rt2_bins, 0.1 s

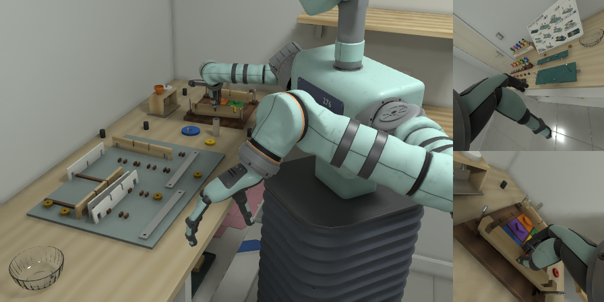R 23 -753 74, -4 -3 -100, -63 -78 5, 9, tips 13 28 104, 18 49 105, 4 49 104. L 484 314 362, 0 0 -100, -100 0 0, 81, tips 13 10 103, 18 -89 104, 3 -90 105. Base. Camera 738 865 828, -38 -79 -48, -91 42 2

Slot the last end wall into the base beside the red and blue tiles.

0 128 128 128 128 128 128 255 128 128 128 128 128 128 128 128 128 128 128 128 128 128 128 0 128 128 128 128 128 128 128 128 128 128 128 128
